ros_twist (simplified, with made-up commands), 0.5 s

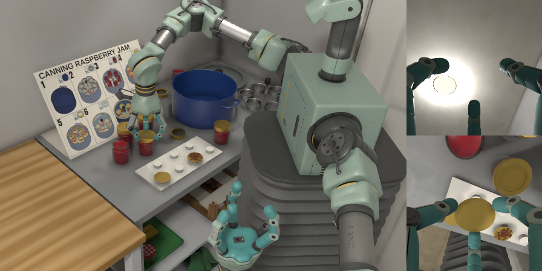R 491 -189 134, 0 0 -100, -82 -57 0, 50, tips 0 -32 146, 29 17 147, -29 17 147. L 301 391 394, 0 0 100, 12 -99 0, 71, tips 0 44 146, 38 -22 146, -38 -22 146. Base. Camera 441 918 926, -9 -81 -58, -100 8 6

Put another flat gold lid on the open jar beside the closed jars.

right_twist: {linear: {x: 0.135, y: -0.040, z: 0.048}, angular: {x: 0.00, y: 0.02, z: 0.32}}
right_gripper: {position: 0.047}
right_thumb: {thumb_x: 0.000, thumb_y: 0.000, thumb_z: 0.000}
right_index: {index_x: 0.000, index_y: 0.000, index_z: 0.000}
right_middle: {middle_x: 0.000, middle_y: 0.000, middle_z: 0.000}
left_twist: {linear: {x: 0.000, y: 0.000, z: 0.000}, angular: {x: 0.00, y: 0.00, z: 0.00}}
left_gripper: {position: 0.071}
left_thumb: {thumb_x: 0.000, thumb_y: 0.000, thumb_z: 0.000}
left_index: {index_x: 0.000, index_y: 0.000, index_z: 0.000}
left_middle: {middle_x: 0.000, middle_y: 0.000, middle_z: 0.000}
cmd_vel: {linear: {x: 0.000, y: 0.000}, angular: {z: 0.000}}
